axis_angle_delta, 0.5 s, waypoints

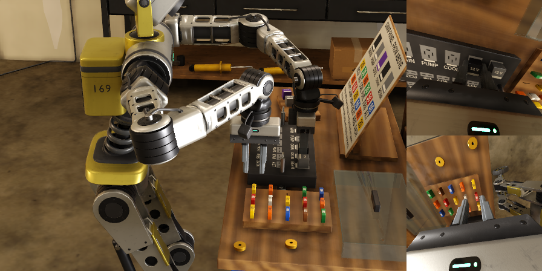R 303 -328 149, 0 0 -100, -99 13 0, 26. L 463 -78 60, 0 0 -100, -13 -99 0, 27. Base. Camera 160 -1653 913, 2 89 -46, 100 -2 0

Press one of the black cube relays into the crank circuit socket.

right position: 0.1 -0.1 0.0; rotation: -0.01 -0.17 0.98 0.7
left position: 0.0 0.0 -1.2; rotation: 0.07 0.28 0.96 0.5; gripper: 0.0
base: 0.0 0.0 0.0
